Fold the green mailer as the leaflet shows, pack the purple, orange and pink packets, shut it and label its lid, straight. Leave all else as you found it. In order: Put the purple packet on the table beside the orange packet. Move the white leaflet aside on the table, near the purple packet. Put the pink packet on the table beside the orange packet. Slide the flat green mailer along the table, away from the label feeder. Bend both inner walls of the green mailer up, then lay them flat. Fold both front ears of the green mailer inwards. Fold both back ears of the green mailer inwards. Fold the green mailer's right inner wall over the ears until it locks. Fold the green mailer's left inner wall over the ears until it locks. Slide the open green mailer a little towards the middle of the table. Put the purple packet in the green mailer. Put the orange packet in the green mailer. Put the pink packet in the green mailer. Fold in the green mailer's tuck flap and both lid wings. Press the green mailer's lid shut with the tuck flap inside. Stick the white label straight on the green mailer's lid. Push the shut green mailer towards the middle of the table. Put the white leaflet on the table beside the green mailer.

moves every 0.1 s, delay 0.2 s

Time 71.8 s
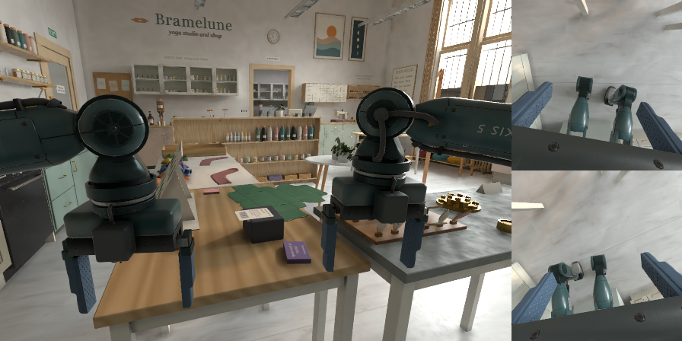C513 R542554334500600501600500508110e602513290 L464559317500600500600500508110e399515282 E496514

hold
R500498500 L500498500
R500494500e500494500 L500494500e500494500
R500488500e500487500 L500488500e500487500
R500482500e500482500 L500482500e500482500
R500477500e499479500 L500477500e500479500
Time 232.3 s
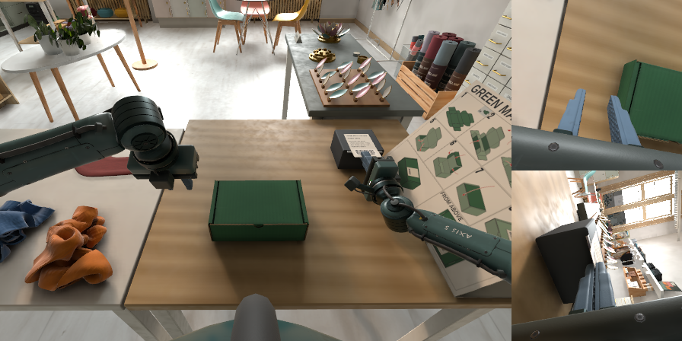C543 R578611390500506600500400506000e612579274 L460600346500594535600500501030e394556293 E500543

R500504497
R500503486
R500502473
R500501464 L500499499
R501498466e517490481
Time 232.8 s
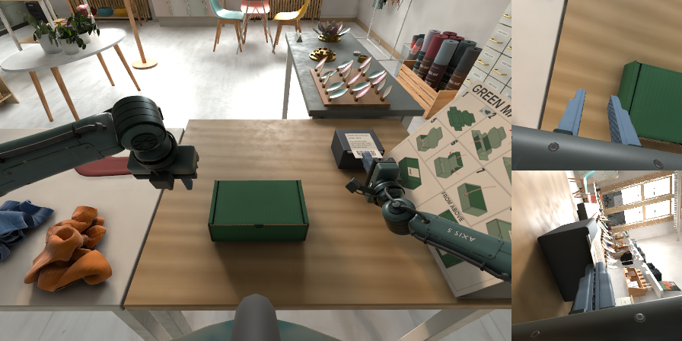C543 R578611386500506600500400506000e613579273 L460600346500594534600500501030e394556292 E500543

R500487465e519484481
R496477461e520480480
R485477462
R472482467
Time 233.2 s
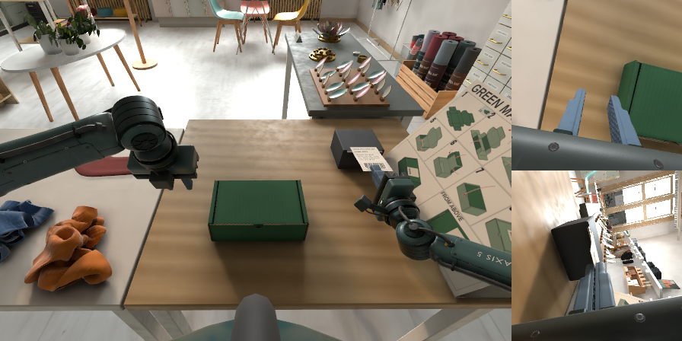C543 R577607370500507600500400507000e621574264 L460600346500594534600500501030e394556293 E500543

R461490474
R454496480
R452498483
R451498482
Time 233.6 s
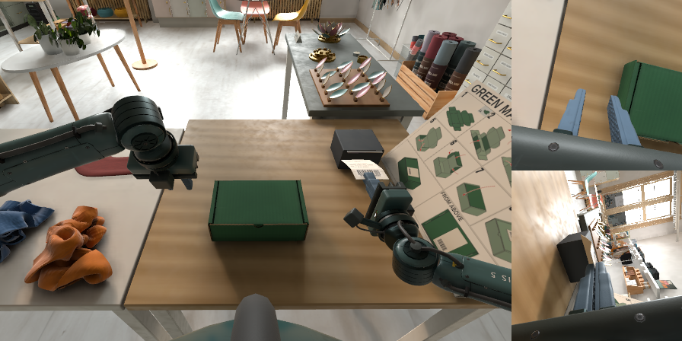C543 R564601357500507600499400507000e624573260 L460600346500594535600500501030e394556293 E500543

R452498482e474525515
R453498483e471524515
R452498483e467526513
R452498482e464526512
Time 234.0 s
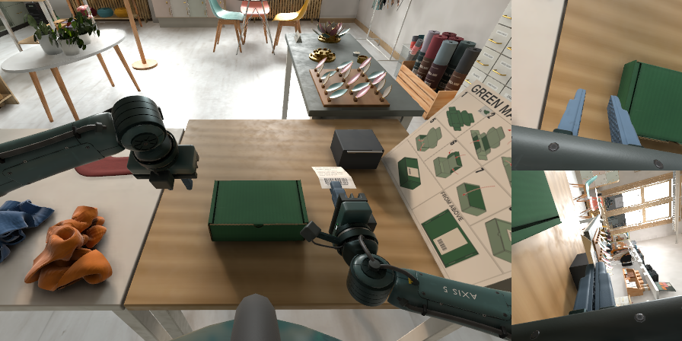C543 R543600349500507600499400507000e614584266 L460600346500594535600500501030e394556293 E500543

R452498483
R452499483
R452498483
R456498483500499501500e458516506
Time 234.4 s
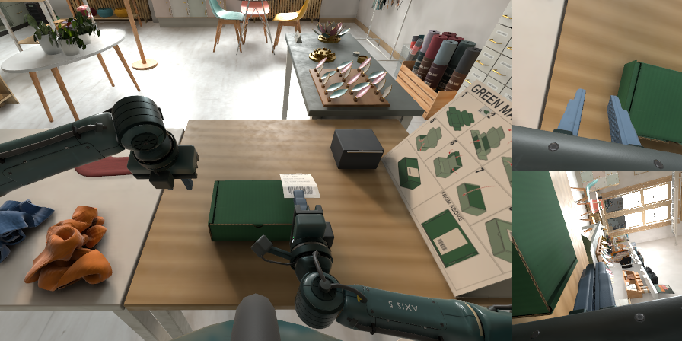C543 R521599341500507600499400507000e597595271 L460600346500594534600500501030e394556293 E500543

R473499490
R491500497
R500500500500500500500
hold
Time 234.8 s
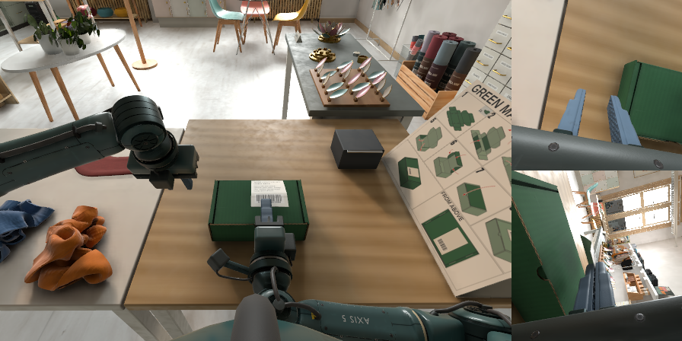C543 R506598336499507600500400507000e581602273 L460600346500594535600500501030e394556293 E500543

R500501501 L503500501
R499504503 L518501506
R498507505 L535503511
R498509506 L543503513e537501525
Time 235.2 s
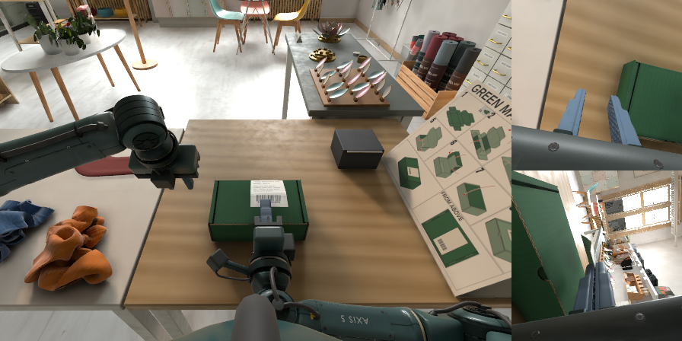C543 R506599336499507600500400507000e581603274 L461600347500594535600500501030e395556293 E500543

R498510505 L544503513
R499510503 L543502513500500500500
R499510500 L543503513
R499511499 L543505512
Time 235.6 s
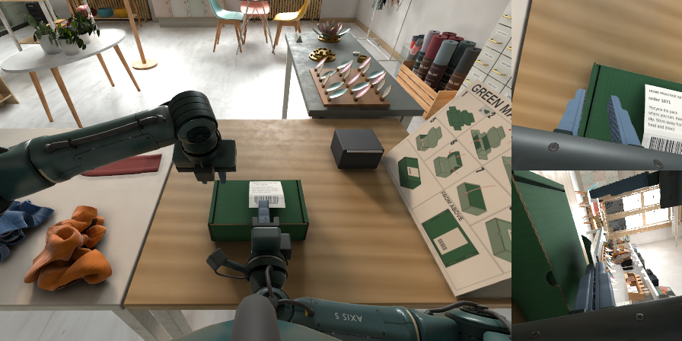C543 R505603338500507600500400507000e580603274 L480601352500594534600500501030e409557303 E500543

R500511499 L542508510
R500511499 L541512507
R500510498 L538517504e535504504
R500506498 L523519502
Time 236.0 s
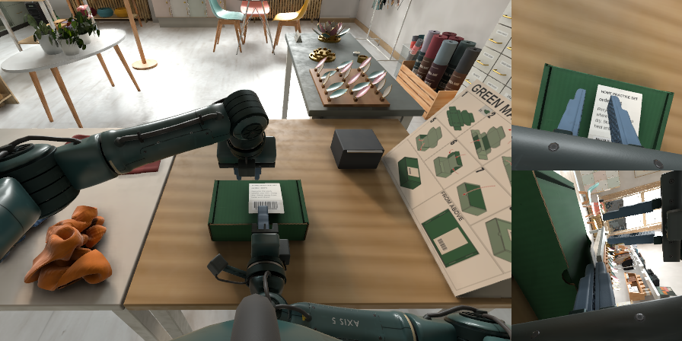C543 R505608338499507600500400507000e580604272 L498604357500594534600500501030e428558309 E500543

L507518501
L499517501
R500500500500501500513 L499516500
R500498500 L500510500
